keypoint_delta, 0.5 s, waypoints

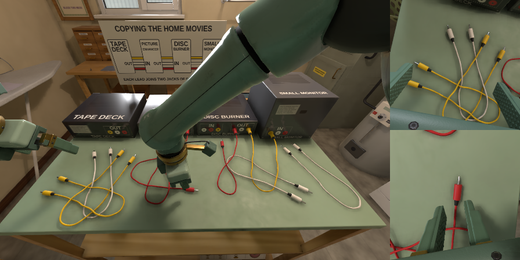R -31 392 228, 14 99 4, 21 1 -98, 26. L -366 282 248, 1 90 43, 100 -1 -1, 110. Base. Head 0 41. Camera 453, 0 66 75, 100 0 0

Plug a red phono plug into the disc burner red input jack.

R506516498500499504500499495 L500500500
